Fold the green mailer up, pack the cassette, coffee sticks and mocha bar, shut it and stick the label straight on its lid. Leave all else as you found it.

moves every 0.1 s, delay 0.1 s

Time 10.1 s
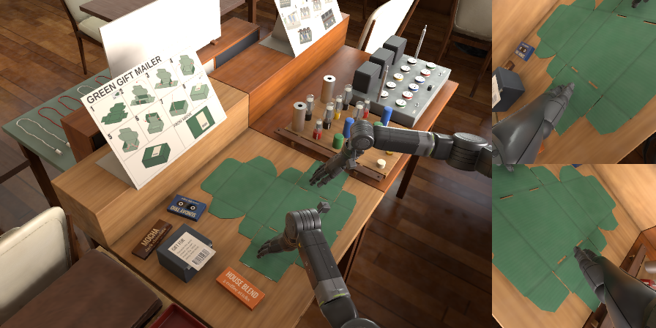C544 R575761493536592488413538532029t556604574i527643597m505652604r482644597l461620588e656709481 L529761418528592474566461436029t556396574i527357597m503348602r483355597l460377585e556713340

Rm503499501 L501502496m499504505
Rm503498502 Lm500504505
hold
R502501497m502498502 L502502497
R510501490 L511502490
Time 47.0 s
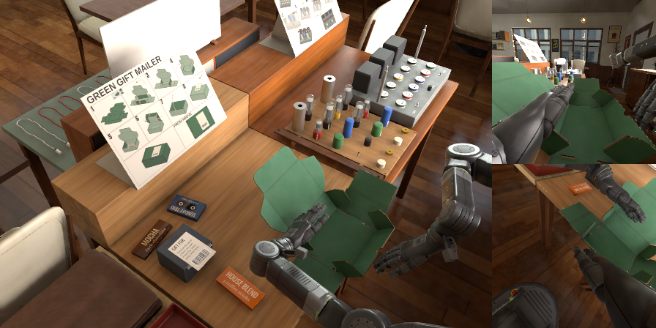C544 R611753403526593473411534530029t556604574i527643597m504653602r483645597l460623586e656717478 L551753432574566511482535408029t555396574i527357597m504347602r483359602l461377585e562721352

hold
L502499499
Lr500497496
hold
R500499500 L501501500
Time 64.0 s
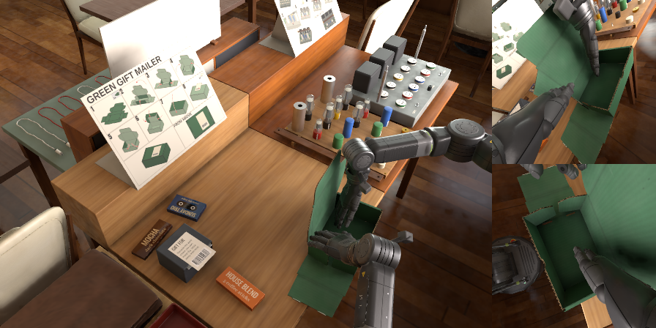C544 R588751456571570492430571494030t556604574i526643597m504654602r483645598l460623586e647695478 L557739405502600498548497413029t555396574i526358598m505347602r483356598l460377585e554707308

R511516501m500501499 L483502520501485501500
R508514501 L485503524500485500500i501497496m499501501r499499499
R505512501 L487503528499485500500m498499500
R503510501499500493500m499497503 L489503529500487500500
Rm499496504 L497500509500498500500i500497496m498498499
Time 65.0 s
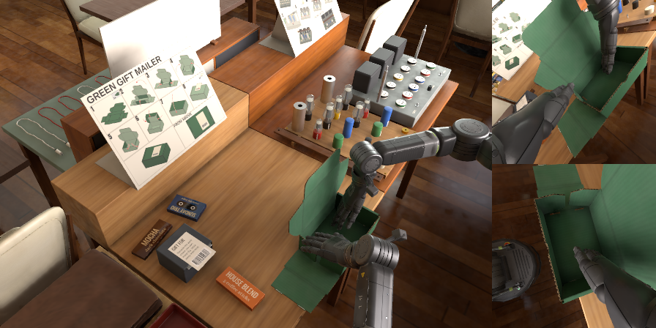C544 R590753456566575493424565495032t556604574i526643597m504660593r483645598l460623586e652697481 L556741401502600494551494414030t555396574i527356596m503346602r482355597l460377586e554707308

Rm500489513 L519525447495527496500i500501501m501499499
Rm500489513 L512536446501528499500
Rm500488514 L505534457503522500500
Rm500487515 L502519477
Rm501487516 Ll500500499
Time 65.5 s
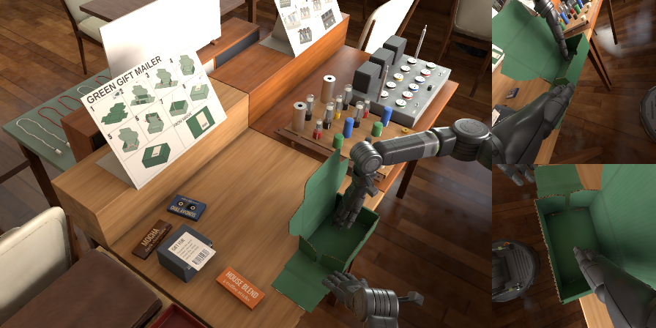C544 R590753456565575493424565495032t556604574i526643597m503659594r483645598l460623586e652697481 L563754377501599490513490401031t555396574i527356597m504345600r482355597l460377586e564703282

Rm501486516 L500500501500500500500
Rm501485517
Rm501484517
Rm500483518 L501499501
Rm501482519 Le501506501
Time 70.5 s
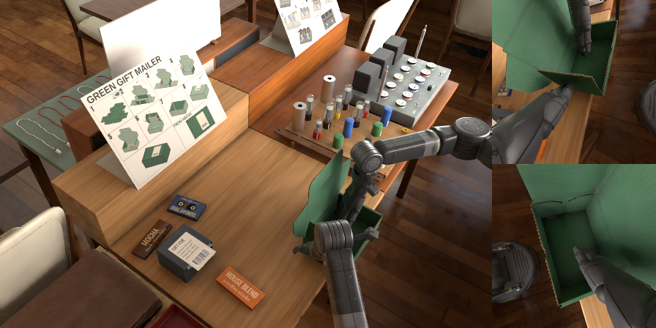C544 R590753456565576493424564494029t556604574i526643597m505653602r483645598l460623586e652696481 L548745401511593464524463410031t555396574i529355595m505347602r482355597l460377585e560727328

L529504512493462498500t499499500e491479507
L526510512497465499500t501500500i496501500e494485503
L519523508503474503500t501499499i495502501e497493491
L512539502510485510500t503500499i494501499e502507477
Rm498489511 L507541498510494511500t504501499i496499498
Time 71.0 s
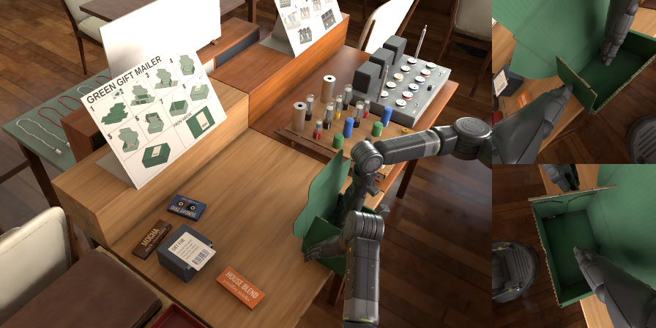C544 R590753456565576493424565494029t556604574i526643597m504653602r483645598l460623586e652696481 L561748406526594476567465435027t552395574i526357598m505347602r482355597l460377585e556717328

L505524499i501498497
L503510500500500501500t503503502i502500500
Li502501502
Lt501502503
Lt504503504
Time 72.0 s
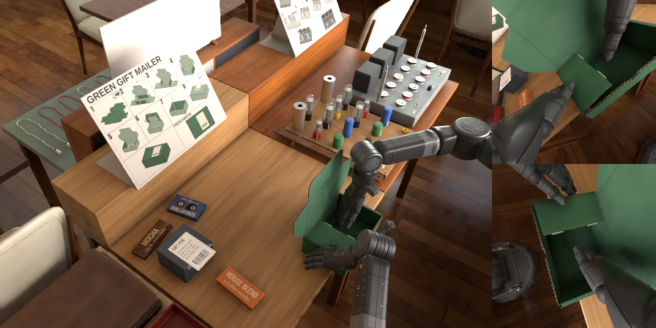C544 R590753456565576493424565494029t556604574i526643597m505653603r483645598l460623586e652696481 L562756406517597485572477435029t557396573i527356597m505347602r482355597l460377585e557721321

R492490484499508491500 Lt501503504
R492477485499506492500m500495505 Lt500502503
R496466490499501497500m502497503 Lt501502503
R502462496500494504500m502504496 Lt499501502
R507472501500486513500m502505494
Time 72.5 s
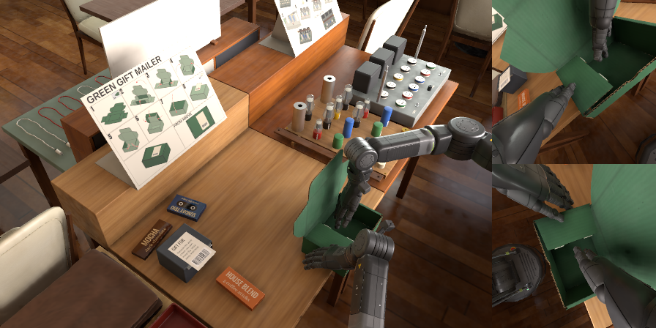C544 R586744451568572487427568499025t556604574i526643597m502646610r483645598l460623586e647693478 L561756406518597485572477435031t558398576i527356597m505347602r482355597l460377585e557721321

R508486506500477522500m502506494e532495522 Lt499500501
R506498508500471528500m501504495 Lt499500501
R501503510500468530500
R491508505498468529500m500501498
R476513499494470525500m500501499 Lt501501501
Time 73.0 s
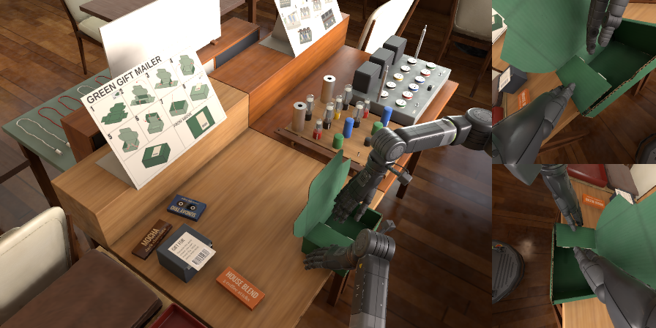C544 R586740455535593509414536464029t556604574i526643597m504653603r483645598l460623586e660692487 L562756406518597485572477435030t556397575i527356597m505347602r482355597l460377585e557720321

R474522495493476519500 Lt501501501
R482531498494486513500
R494539500495495509500e511526500
R499543500493499509500 Lt500500501
R498543495492500510500 L501498499497502497500t499500500
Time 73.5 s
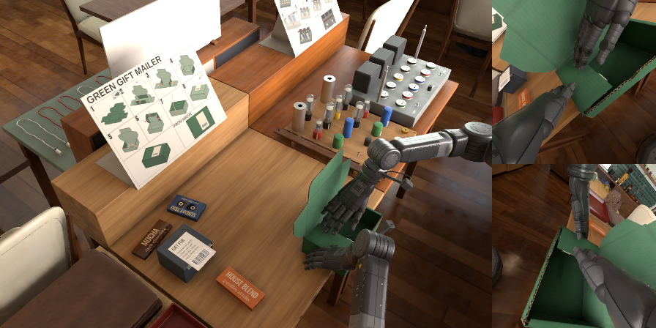C544 R577754454507600506421509439030t556604574i526643597m505654601r483645598l460623586e665704487 L562757406518597484572476435031t557397576i527356597m505347602r482355597l460377585e557721321

R495540491492500510500 L499492499493505493500t498499499
R494534487494503509500 L497486499489507490500t496498499
R495528483496506506500m500497504 L496484499488509488500t495497499
R495520481497507504500m500496504 L498486500490507491500t498499499i500499499
R495510483m500496504 L501492501495504495500t501500499i502499499
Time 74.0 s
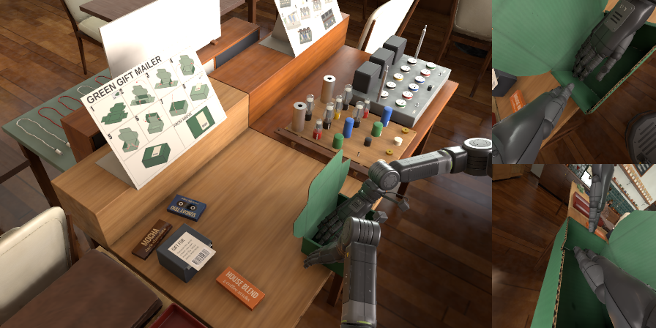C544 R574770448492600495419490443030t556604574i526643597m504655600r483645598l460623586e671718486 L561752405528591469561458433029t554396575i525356597m505347602r482355597l460377585e556718326

R494504487 L503496502
R494502489m501498502 L504498503i504499499
R494502489m503498502 L505499505501502500500
R494501489 L506499506i508499498
R495501489m505499501 L506499506i511499499
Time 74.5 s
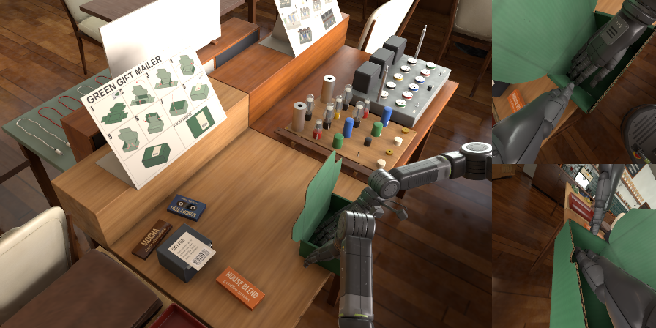C544 R571771444488599493417486446027t556604574i526642598m501650605r483645598l460623586e670721484 L561751405531589466561454435029t555396574i516357597m504347602r482355597l460377585e555716329

Ri501501499 Li514500500
Ri502502498m506502499 Li516498497
Rm507503498 Li517498497
Ri503503497 Li518497495m501500500
Ri503503497m508505495 Li519496495
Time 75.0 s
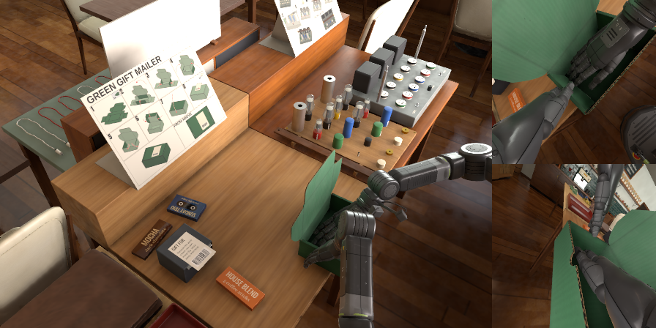C544 R570771443488599492417486446026t556604574i525642599m501650606r483645598l460623586e669721483 L561751405531589466562454436027t555396574i517360599m504347602r482355597l460377585e555716330

R499502493i504504496m508504496e489494498 L506498506i520497496
R498502492m508503496 L508499507i519498497
R498501492i504503496m507505494 L508499507
R498500492i503500499m505503495 L507499506i518499497
Ri504499500
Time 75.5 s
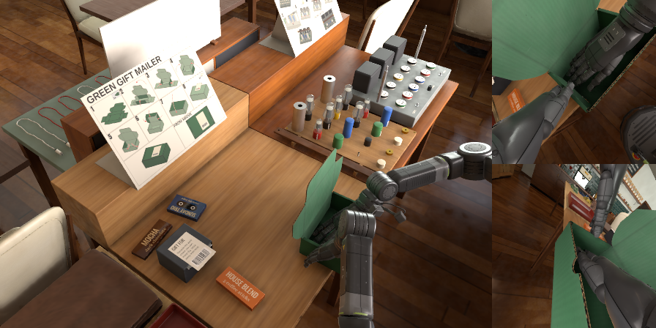C544 R570772443489599493417487446029t556604574i526643597m506652604r483645598l460623586e668720483 L561751406531589466562454437028t555396574i523359598m504347602r482355597l460377585e555716330

Li519499497
Ri504504494 Li520500498
R499501494i502506492m504506492 L506499506
R494501497i501506491m504506491 L501499507i521499497
R488500500i501506491m504506491 L494499509i521498495
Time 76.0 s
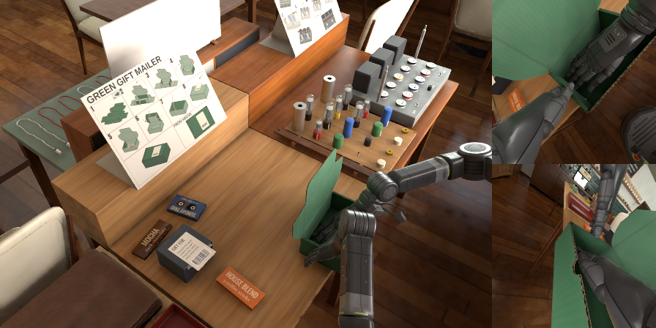C544 R570772442488599493417486447027t556604574i528641600m505651605r483645598l460623586e668720483 L561751406531589467563455437028t555396574i524359599m504347602r482355597l460377585e555716330

R483499503i501506491m504506491 L489499510501506499500i522497493
R482498503502497498500i500505491m504506490 L488500510502506500500i521497491
R487497500i500504492m504506490 L493506506507507504500i520498493
R493495496i499500497m504507489 L500513501513508509500i519498493
Ri500501495m505507489 L506518498518508513500i519499494
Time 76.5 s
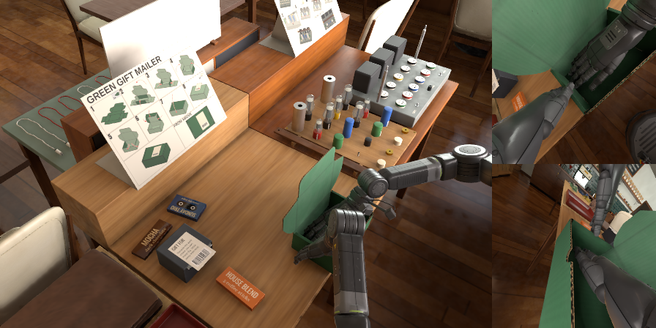C544 R564772446489599493417487446029t556604574i528645595m504652604r483645598l460623586e663720481 L554752408528591470564459435029t555396574i528357598m504347602r482355597l460377585e555716331

Ri500501496m505506490 L507520498519508514500
R499498494i500503495m506507489 L507521500518507513500i517498493
R499500495m506508488 L507521501516507512500i516498493
R499501495i501503497m506508490 L508521501515506512500t499500501i516497492e511513473
R499501494i501502499m506508491 L508521502514506511500i515497491e511512475
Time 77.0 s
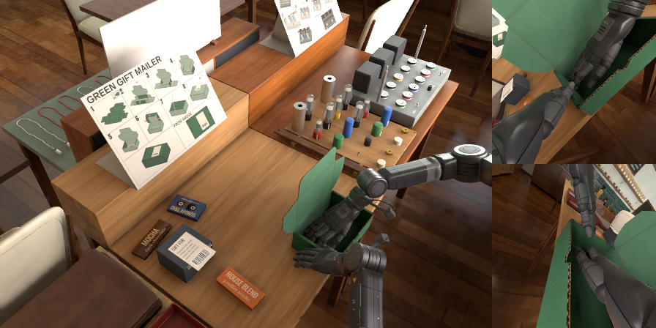C544 R564773446490599494417488446028t556604574i527644592m504651600r483645598l460623586e662720481 L554762408505600495567493426029t557396572i529357598m504347602r482355597l460377585e559723315

Ri500502500 L508517501509506507500
L508512501t496501505i515496490
Ri500501500m506507493 L508501501492505495500t496502507i516496489
Rm506507494 L508490502483504488500t495502508
R498497494i501501500 L507481503478504484500t495503508i516496488
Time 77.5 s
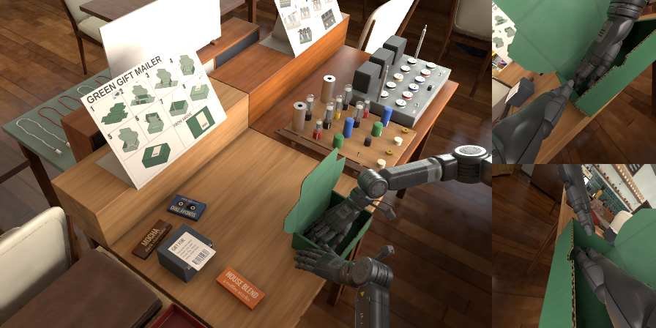C544 R564773446489599493417488446030t556604574i527645593m504652600r483645598l460623586e663721480 L554764408501600502568501427028t558395571i527357597m504347602r482355597l460377585e561726309

Ri501500501m506507493 L505476505478505483500t494501505i516495488
R498496494i501500501m507505495 L504473508478505482500t496501504i515498494
Ri500498503m508506494 L503471510480504483500t496500502i515500497
Ri499498503 L505478509486505488500i515501500
Ri499498503m509507491 Lt498499499i515501501
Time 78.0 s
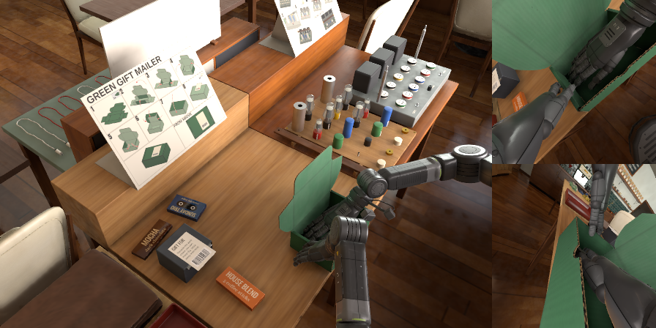C544 R563772446489599493417487446030t556604574i527645595m502653602r483645598l460623586e663720481 L554753408529591470564458435033t553398578i527353589m504347602r482355597l460377585e556717328

Lt499499498i515502501
Rm509506491 L506498504t502499497i515502501
Rm510506492 Lt503499497i515503502
Ri500500499 Lt503499498i515504502
Rm509507491 Li515502500
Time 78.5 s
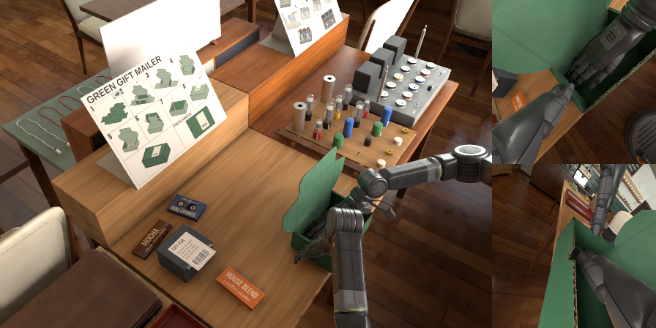C544 R563773446489599493417487446029t556604574i527644597m504653603r483645598l460623586e663720481 L554751408531589467562455437030t554396575i527355595m504347602r482355597l460377585e555715332

Ri500500499m508507490 Li515500498 B502500500
Lt501500500i515500498 B503500500
Ri500500501m507505493 B504500500
Rm506504495 Lt501500500 B505499500
Rm506507489l500498502 B507499500
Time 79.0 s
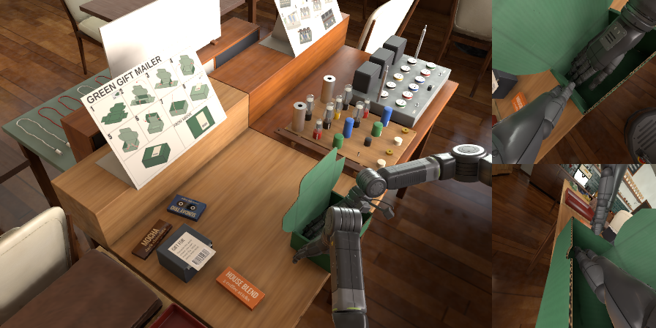C544 R562773447489599493417487446029t556604574i527644596m506653604r483645598l461623586e662720481 L553751409531589467562455436029t557397574i527357597m504347602r482355597l460377585e554715333

R499498494501497498500m506508488l500500499 Li516499497 B507499500
Rl499501498 L505499505501505499500 B508499500
Rm505508489l499501498 Lt499500500 B509499500
Rm505509488 B510499500
L505499504i515498495 B510499500
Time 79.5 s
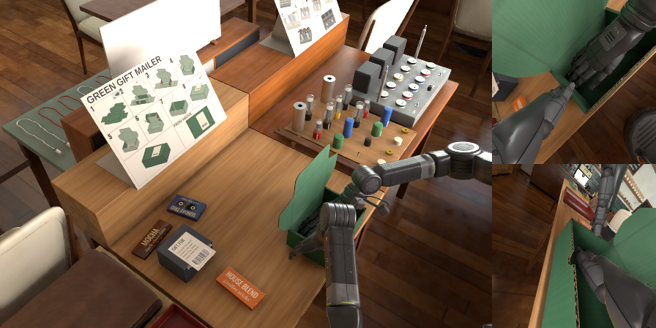C544 R560773449490599493417488446029t556604574i527644597m506652603r483645598l460623585e659720484 L551751412531589466562454437029t556396574i527358598m504347602r482355597l460377585e552715336

B511499500
Rm505508490 Li516498495 B511499500
Rm505508490 Li516498495 B511499500
B511499500
Rm505508489 Li516498495 B511499500
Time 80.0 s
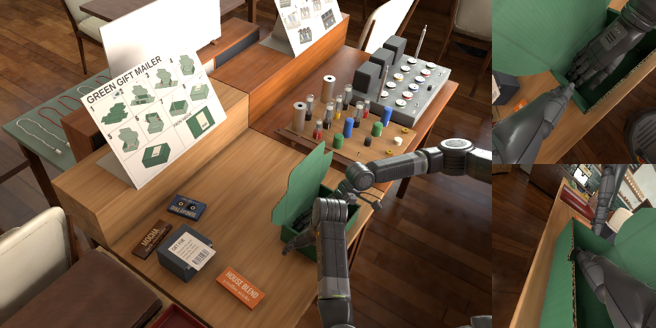C544 R555773453490599494417488446029t556604574i527644597m505653602r483645598l460622585e655720488 L546751416531589466563454437030t555396574i527356597m504347602r482355597l460377585e547715339

Rm505506491 B511499501
Li516499495 B511499501
Rm504508488 Li516500496 B510499500
Li516499495 B509499500
B508499500
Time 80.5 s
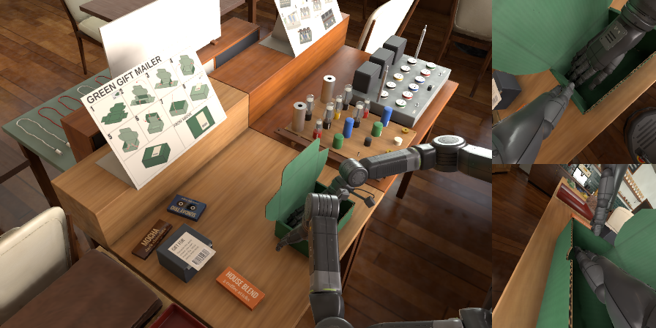C544 R551773457490599493417488446029t556604574i527644597m504653602r483645598l460622585e651720491 L542751419531589466562454437030t555396574i527356596m504347602r482355597l460377585e543715343

Rm506507490 Li515500497 B508499500
Rm506507490 B507499500
B505500500
Rm507507491 Li515502500 B504500500
B503500500
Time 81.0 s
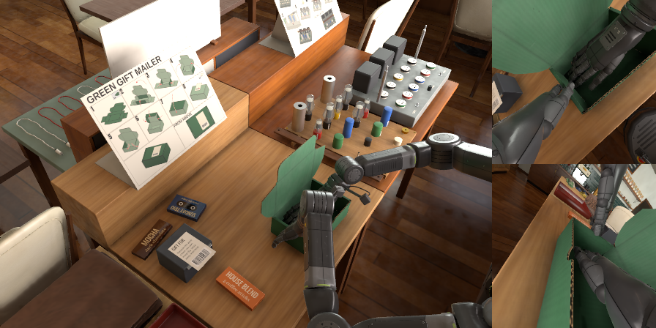C544 R549773459490599493417488446029t556604574i527644597m503653601r483645598l460622585e648720494 L540751422531589466563454437030t555396574i527356595m504347602r482355597l460377585e541715345

B502500500
Li515500498
Rm507507491 Li515500498 B501500500
Li515500499 B502500500
Rm507508490 B503499500
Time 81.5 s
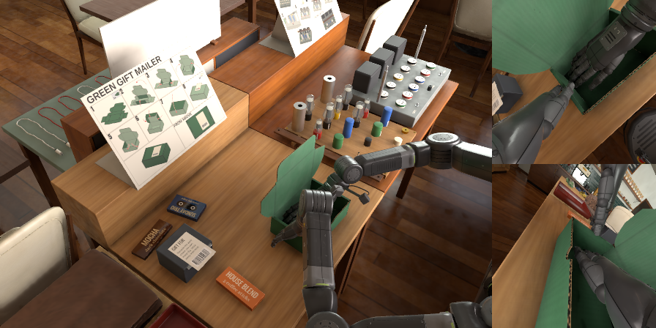C544 R548772460490599493417488446029t556604574i527644597m504653602r483645598l460622585e647720494 L539751422531589467562454437030t555396574i527357596m504347602r482355597l460377585e540715346

Li515500497 B504499500
Rm505508490 B506499500
Rm505507491 B507500500
Rm504507492 B508499500
Rm503507492 Li516497494 B508499500
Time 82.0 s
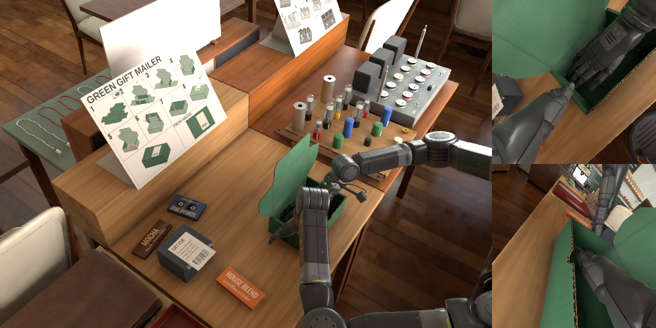C544 R546773461490599493417488446029t556604574i527644597m506652602r483645598l460622585e645720496 L537751424531589466562454437029t555396574i526359600m504347602r482355597l460377585e538715348

Rm503508490 Li516497493 B509499500
Rm503508489 Li516497493 B510499500
Rm503508489 B511499500
Rm503509487 Li516497493 B511499500
Rm503508488 B511499500
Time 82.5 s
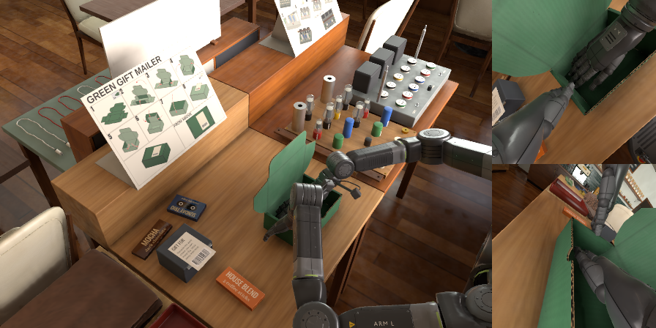C544 R543773465490599494417488446029t556604574i527644597m505653603r483645598l460622585e642720499 L533751428531589466563454437029t555396574i526358599m504347602r482355597l460377585e535715351

Li516497492 B511499501
Li516497492 B511499501
Rm504508488 Li516497492 B511499500
Li516497492 B510499500
Rm504509487 Li516497491 B510499500
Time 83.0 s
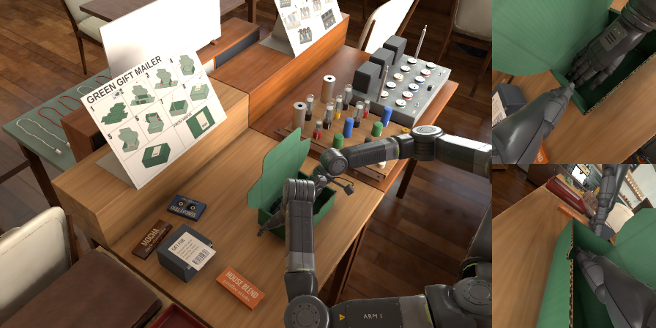C544 R538773469490599493417488445029t556604574i527644597m504653603r483645598l460622585e637720503 L529751431531589466563454437030t555396574i527357598m504347602r482355597l460377585e530715355

Li516497490 B509499500
Rm504508488 Li516496489 B508499500
Rm506508487 Li516497489 B507499500
Li515501496 B507500500
Li516500497 B506500500
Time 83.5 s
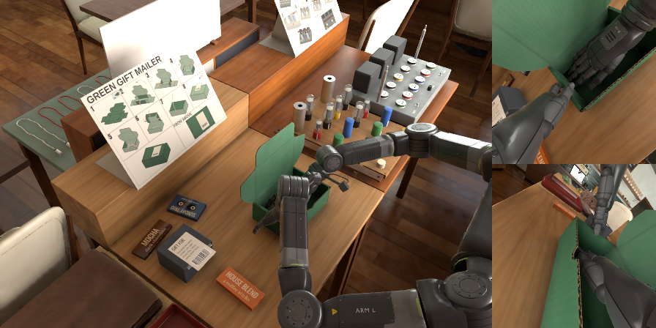C544 R535773472490599493417488446030t556604574i527644597m501655600r483645598l460622585e634720506 L526751434531589467563454437032t555396574i527353589m504347602r482355597l460377585e527715358

Rm509507489 B504500500
Rm510507489 Li515500499 B503499500
Li515501499
Rm511506489 Li515501500
Rm511506489 Li515501500 B501500500
